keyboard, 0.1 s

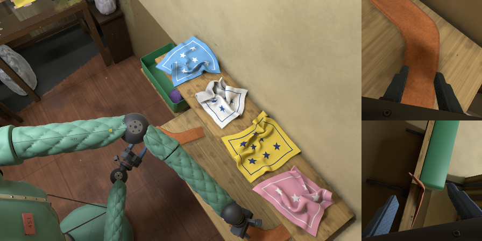R -233 1304 497, 49 0 87, -43 -87 25, 80. L 284 1253 62, 50 82 -28, -49 0 -87, 42. Base. Camera 2079, -2 90 43, 100 2 0

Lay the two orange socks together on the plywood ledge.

L> f6
